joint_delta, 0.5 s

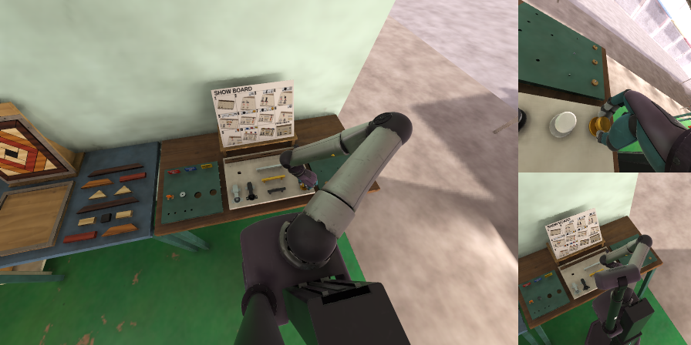R joints 53 75 45 116 81 -80 -5, 359 -175 928, 0 0 -100, -42 -91 0, 24, tips 11 26 124, 24 63 125, 6 67 125, -10 41 61, -21 40 55. Torso joints 883. Base. Head -12 60. Camera 8 139 1752, 49 -10 -87, -20 -98 0

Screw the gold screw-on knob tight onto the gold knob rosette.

R524532542404671453622483t510528490i498489496m499486495r500500497l500501496 T499 B500500500
